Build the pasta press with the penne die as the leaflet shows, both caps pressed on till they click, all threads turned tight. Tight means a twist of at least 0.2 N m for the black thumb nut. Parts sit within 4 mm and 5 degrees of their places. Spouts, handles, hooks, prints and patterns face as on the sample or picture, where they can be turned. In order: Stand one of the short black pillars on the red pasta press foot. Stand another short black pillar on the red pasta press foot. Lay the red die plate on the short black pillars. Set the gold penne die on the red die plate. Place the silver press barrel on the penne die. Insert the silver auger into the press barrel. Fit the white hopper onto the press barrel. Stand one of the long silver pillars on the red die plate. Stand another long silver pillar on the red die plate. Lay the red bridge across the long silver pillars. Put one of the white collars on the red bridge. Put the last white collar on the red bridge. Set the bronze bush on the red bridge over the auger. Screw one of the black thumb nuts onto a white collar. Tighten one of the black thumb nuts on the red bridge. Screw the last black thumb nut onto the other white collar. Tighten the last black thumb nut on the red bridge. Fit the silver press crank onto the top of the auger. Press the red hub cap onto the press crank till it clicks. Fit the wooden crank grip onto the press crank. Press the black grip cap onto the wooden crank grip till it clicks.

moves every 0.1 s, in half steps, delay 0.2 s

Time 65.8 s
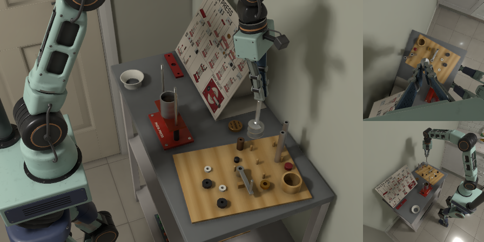C544 R544692471518598489445500416008e447610461

R420456557501504502500
R418454557501504502500
R419454556500504500500
R420454557501504502500
R420456557499506503500
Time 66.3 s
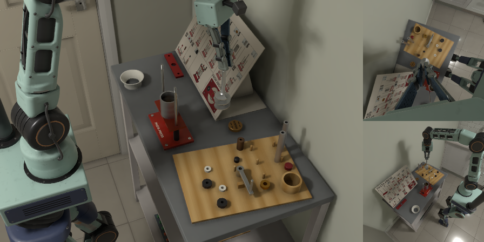C544 R522680487517598488442500419008e431605458

R419458558499506503500
R417472559501504502500
R416488558501504502500
R431530548500504500500
R448570537
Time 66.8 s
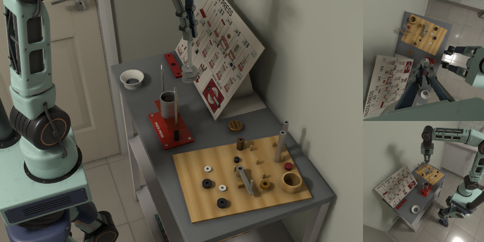C544 R500669503516598487438500421008e422603455

R468586524501502502500
R481584515
R492562505
R497544502
R498524501
